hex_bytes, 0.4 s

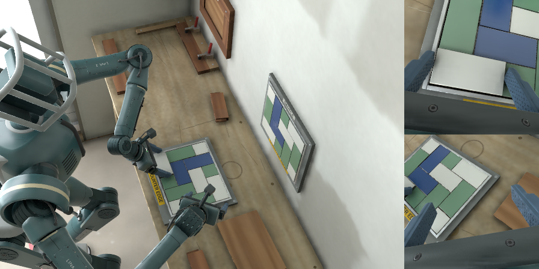R 46 1410 832, 26 65 71, 94 0 -34, 104. L -106 1527 1054, 62 76 22, 33 0 -94, 98. Base. Camera 1562, 2 79 61, 100 -2 0

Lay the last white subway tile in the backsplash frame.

8008008008008008000DB7FF8028057F78067F7000800800800
